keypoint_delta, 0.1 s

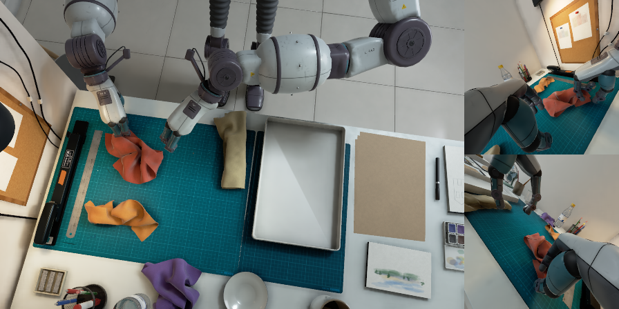R -327 1010 397, 4 99 -15, 25 -16 -95, 9, tips 21 37 154, 23 78 155, 8 54 93. L -149 934 353, -26 96 -3, 54 17 83, 56, tips 22 -20 153, 30 -96 155, 5 -97 154. Base. Camera 1038, 1 96 29, 100 -1 0

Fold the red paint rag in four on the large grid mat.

R502501495501500497499502506t500501499i499500499m500500500 L500500499497499497502501504t500499500i500500500m500500500 B500500500
